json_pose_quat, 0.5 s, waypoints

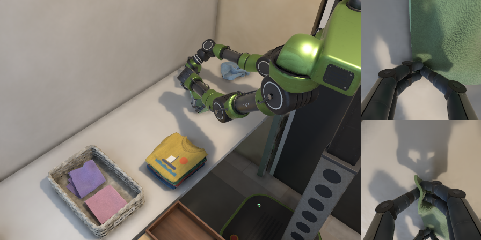R 724 -157 866, 11 18 -98, -52 -83 -21, 0, tips 0 -4 141, 12 7 144, -12 7 144. L 577 -70 838, 0 -1 -100, -58 -81 1, 0, tips 0 8 144, 12 -5 145, -12 -5 145. Base. Camera -140 978 2050, 44 -54 -72, -77 -64 1
{"right": {"position": [0.724, -0.157, 0.866], "rotation": [0.102, -0.956, 0.273, -0.026], "gripper": 0.000, "thumb": [0.000, -0.004, 0.141], "index": [0.012, 0.007, 0.144], "middle": [-0.012, 0.007, 0.144]}, "left": {"position": [0.577, -0.070, 0.838], "rotation": [0.007, 0.952, -0.305, 0.003], "gripper": 0.000, "thumb": [0.000, 0.008, 0.144], "index": [0.012, -0.005, 0.145], "middle": [-0.012, -0.005, 0.145]}, "base": [0.000, 0.000, 0.000]}

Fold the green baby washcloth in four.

{"right": {"thumb": [0.000, 0.017, 0.128], "index": [0.012, -0.012, 0.134], "middle": [-0.012, -0.009, 0.135]}, "left": {"position": [0.593, -0.043, 0.835], "rotation": [0.005, 0.927, -0.375, -0.001], "thumb": [0.000, 0.009, 0.145], "index": [0.012, -0.006, 0.146], "middle": [-0.012, -0.007, 0.146]}}
